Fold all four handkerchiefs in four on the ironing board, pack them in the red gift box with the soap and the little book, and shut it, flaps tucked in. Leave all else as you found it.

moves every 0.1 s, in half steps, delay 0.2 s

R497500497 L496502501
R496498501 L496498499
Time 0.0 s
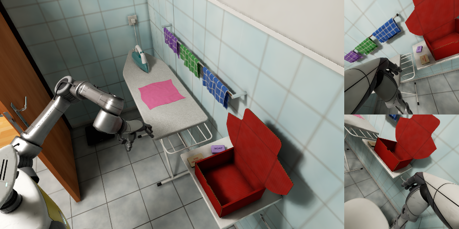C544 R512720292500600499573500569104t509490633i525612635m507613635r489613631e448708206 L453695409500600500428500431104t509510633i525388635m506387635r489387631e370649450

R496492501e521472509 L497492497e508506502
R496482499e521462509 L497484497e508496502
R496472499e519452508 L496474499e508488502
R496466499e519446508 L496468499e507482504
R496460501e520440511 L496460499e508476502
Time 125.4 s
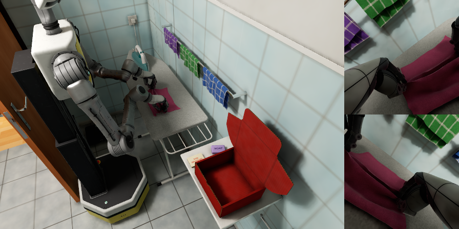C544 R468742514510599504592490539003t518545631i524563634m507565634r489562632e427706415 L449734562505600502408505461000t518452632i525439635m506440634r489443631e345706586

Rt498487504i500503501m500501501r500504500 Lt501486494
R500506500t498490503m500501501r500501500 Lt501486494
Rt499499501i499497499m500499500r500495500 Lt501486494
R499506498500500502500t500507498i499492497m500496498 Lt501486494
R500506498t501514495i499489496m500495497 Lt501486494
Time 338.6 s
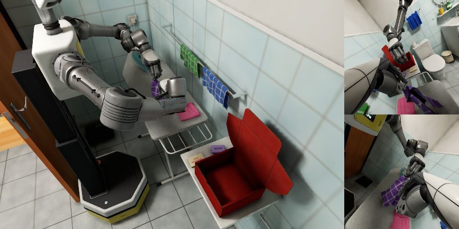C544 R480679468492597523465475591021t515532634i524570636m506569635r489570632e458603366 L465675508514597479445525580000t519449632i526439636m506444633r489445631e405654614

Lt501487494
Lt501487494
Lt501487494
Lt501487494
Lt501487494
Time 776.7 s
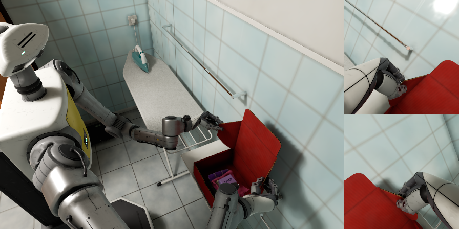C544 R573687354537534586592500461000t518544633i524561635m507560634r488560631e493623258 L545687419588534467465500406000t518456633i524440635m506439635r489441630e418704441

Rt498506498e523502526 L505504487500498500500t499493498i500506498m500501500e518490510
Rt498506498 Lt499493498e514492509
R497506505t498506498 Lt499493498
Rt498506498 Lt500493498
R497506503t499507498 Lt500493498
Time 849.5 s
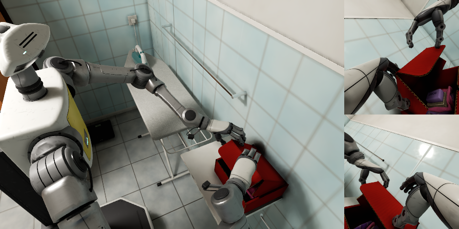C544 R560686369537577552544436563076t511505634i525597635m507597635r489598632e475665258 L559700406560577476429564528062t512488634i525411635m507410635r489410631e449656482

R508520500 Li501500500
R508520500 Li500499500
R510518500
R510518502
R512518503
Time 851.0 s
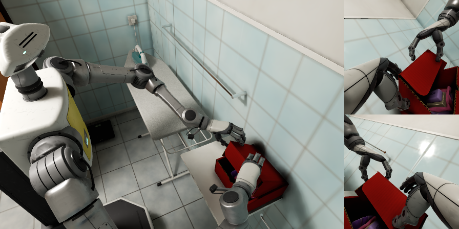C544 R567697372537577552544436563077t511504634i525597635m507597635r489598632e475678269 L559700406560577476429564528062t512488634i525410635m507410635r489410631e449656482

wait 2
R499504498t500501500 L495502497
R497508497t500502500 L492506498
R495516497502498499500e499528531 L488510499
R493522494e494532534 L486514499
R493526494e495530532 L486518499
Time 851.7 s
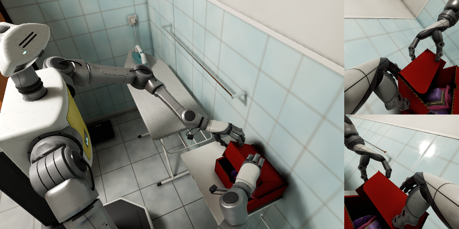C544 R566699372537576553543435563076t511505634i525597635m507597635r489598632e473680270 L557702407560577476429564528062t512488634i525410635m507410635r489410631e448658483

R495524495e499526531 L486520499
R495526495e499524531 L486520497
R493526494500498500500e499522529 L488518497i500502500
R493526494 L491518496i500503500
R495526495t500499500 L491518494e488526491
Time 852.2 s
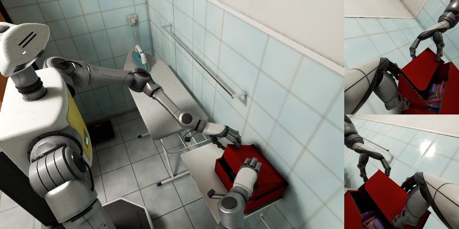C544 R564705371536576553543436563076t511505634i525597635m507597635r489598632e469686273 L555708407560576476429564528063t512488634i525408635m507410635r489410631e445663483

R495526495t500499500 L492518492i500503500e488526489
R495526497 L494516492i499504500e489526487
R497522495t500501500 L496512493e488524489
R499514496 L496508493e492518490
Le493514494
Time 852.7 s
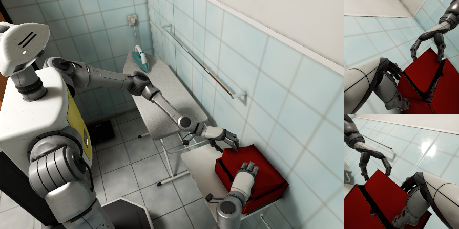C544 R563711371536576553543435563077t511504634i525597635m507597635r489598632e465690276 L554712407560576476429565528062t512488634i525410635m507410635r489410631e443667481

L497498495
hold
hold
Rt500502500 Li500503500
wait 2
R500502498 L497500495i500502500
L495502495
R499502496500502500500 L495506495500502500500
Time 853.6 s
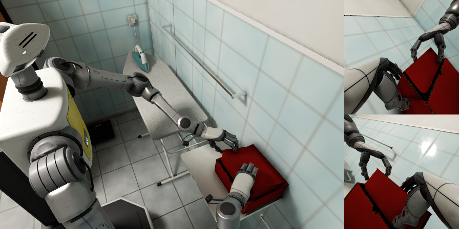C544 R563712371536576553543435563077t511504634i525597635m507597635r489598632e465691277 L553713407560576476429565528062t512488634i525410635m507410635r489410631e443668481

R499504496t500503501 L496510493
L494514492i501503500
R497502495 L493514494502500500500e494516488
Rt501505500 L495514495e494516488
R495500495 L497512493e493518486
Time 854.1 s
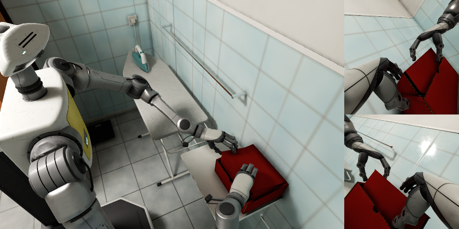C544 R563713370537577553544436563079t511502634i525597635m507597635r489598632e464691276 L553716406560576476429565528062t512488634i525410635m507410635r489410631e441671480

R493500494 L497512493i499503500e493520486
R493498494t501505500 L497510495i499503500e494518488
R492496492t501506500 L497510495e494516488
R490494489 L497508495e494512488
R490494489t501505501 Le496510491
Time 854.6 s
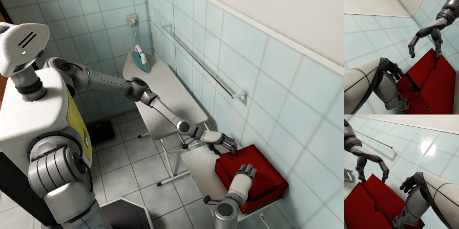C544 R561712369537577553544436563077t511504634i525597635m507597635r489598632e463691275 L553719406560576476429565529062t512488634i525410635m507410635r489410631e440674478

R492496492
Rt500498500 L495498495i499503501
Rt499496499
hold
Li499502500
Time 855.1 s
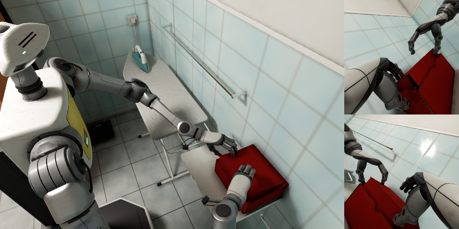C544 R560711368537576553544436563075t511506634i525597635m507597635r489598632e462690273 L553720406560576476429564529062t512488634i525411636m507410635r489410631e439675477

Rt500499500
Li500501499
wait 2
R500500492 Li500501500
R504500484t500501500i500499500
R508500475
R510500467t500502500r500499500 L497496495
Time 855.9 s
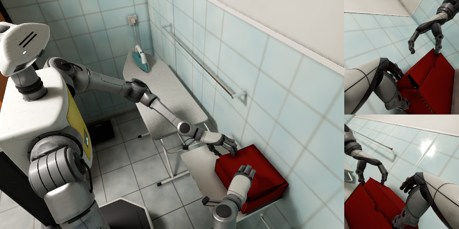C544 R561711367537576553544436563076t511504634i525597635m507597635r489598632e462690273 L553720406560577476429564529062t512488634i525411635m507410635r489410631e440675477

R514498458i500499500m500499500
R517498455t500502500i500498500m500498500 Li500501500
R516498459r500499500 L496498493
R513500462t500502500i500498500
R512500468i500499500m500499500r500498500 L497498495
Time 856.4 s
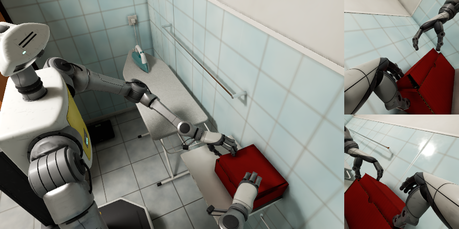C544 R564710358537576553544436563073t511506634i525595635m507596635r489597632e461689271 L553721406560576476429564529062t512488634i525411635m507410635r489410631e439675477

R509502471t500502500i500499500m500498500r500499500 L497496495
R506502481i500499500r500498500 L497498495
R507504487t500502500i500498500 L496498493
R512512493m500498500r500498500 L496498493
R515520497t500502500i500498500 L496498493
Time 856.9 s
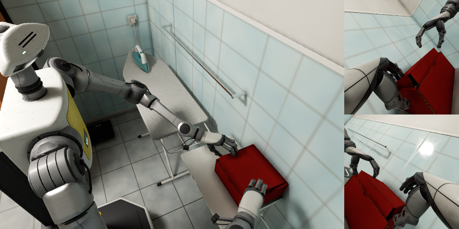C544 R567711352537576553544436563068t512509634i525593635m507594635r489594632e462689270 L553722407560576476429565529062t512488634i525410635m507410635r489410631e439677476

R520528503t500504500i500498500m500499500r500498500 Li500501501e505498497
R524534504t500502500m500499500 L495498495
R525536506t500503500i500498500m500499500r500498500 L497498495
R525536506t500500501m500498500 L496502493
R523536507m500498500r500498500 L496502493
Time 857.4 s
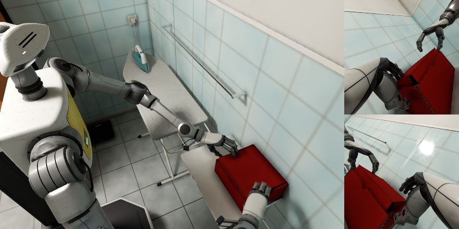C544 R574719353537576553544435563062t512512634i525590635m507592635r489592632e465692278 L554723407560576476429565529062t512488634i525410636m507410635r489410631e439677475

R521534505 L496504493
R517528506 L497508493i499501499
R513522505t500500499 L499510494
R507514504 L499506494
R504510501 L497502493
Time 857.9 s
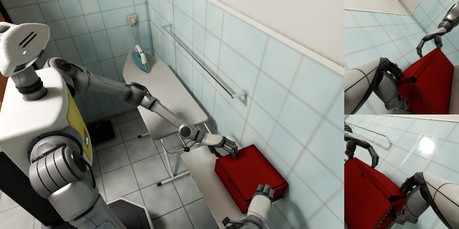C544 R579726356537576553544435563061t512512634i525590635m507590635r489590632e469694286 L555726407560576476429565529062t512488634i524411635m507410635r489410631e439678473

hold
hold
Li501500500
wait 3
L491496494i500499501
L493498494
L493498494
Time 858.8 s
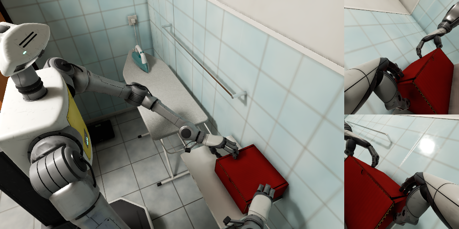C544 R579727356537577553544436563062t512512634i525590635m507590635r489590632e470694287 L555727407560576476429565529062t512488634i525411635m507410635r489410631e440678473

Lm499501500
Li500501500
Lm499502500
hold
R498502500 L494496490i500501499
R498502501 L494498488
R495502503 L493496486
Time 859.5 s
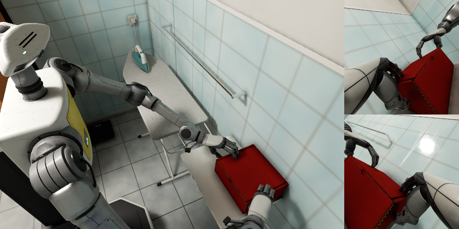C544 R579727356537577553544436563062t512512634i525590635m507590635r489590632e470694288 L556727407560576476429565529062t512488634i525410636m506410635r489410631e440677473

R495502503 L493496484501498502500m501501500
R495504503 L493496484
R495504503t500501501 Lm501501501
L492494490
R498502501500500502500 Lt500499500
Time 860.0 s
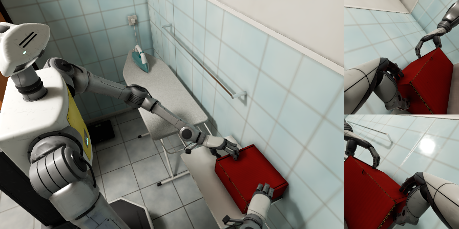C544 R578727357537577553544436563062t512511634i525590635m507590635r489590632e470694288 L556727406559577477429564529062t512489634i525411635m507410635r489410631e440679471

hold
Lm500501500
Rt500502500
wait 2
R494502499t500502499 L490494491m500501499
R490502500 L486494491t500498500
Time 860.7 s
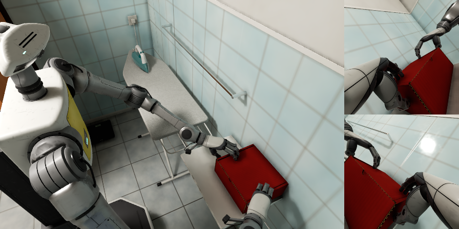C544 R578727357536577552544437563062t512511634i525590635m507590635r489590632e470694287 L556727405560577477429564529062t512489634i525411635m507410636r489410631e440679471

R484502498t500502500 L478494491
R476500498 L472492489
R470500497t500502500 L466492488
R468500495e486510507 L466492488500498498500e480514508
R468502495e486512507 L467494490e480514508
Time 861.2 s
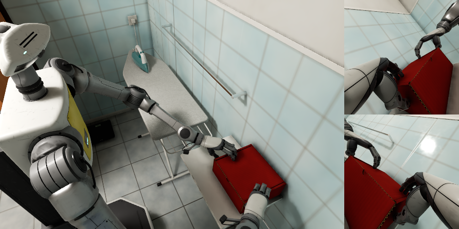C544 R574727357536577552544437564062t512511634i525590635m507590635r489590632e466695285 L552727405559577477428564529062t512489634i525411635m507410635r489410631e436681473

R470502497t500503500e489508504 L467494490e482510508
R470502497e490506500 L467494490
R468502497e490504500 L467496490t500497500
R468502495e490504500 L469496491500500500500m500500501
R468502495e490504500 L469496491
